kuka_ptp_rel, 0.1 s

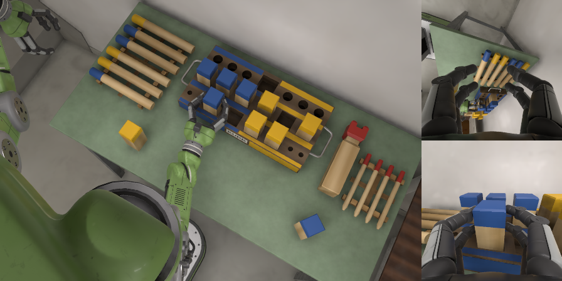R joints -28 -7 2 57 18 48 53, 526 -56 102, 99 15 0, 15 -99 1, 42, tips 18 -29 146, 18 30 146, -18 30 146, -18 -29 146. L joints 48 -13 55 68 146 145 -78, 414 424 229, 24 -28 -93, 93 33 14, 52, tips 19 34 146, 18 -34 146, -18 -34 146, -18 34 146. Torso joints 848. Base. Camera 110 -306 1199, 26 17 -95, 50 -87 -2

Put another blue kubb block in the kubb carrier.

R: PTP_REL {A1 0.11, A2 -0.21, A3 0.18, A4 0.27, A5 0.34, A6 -0.62, A7 0.09}
R: GRIP(27.5)
L: GRIP(51.9)
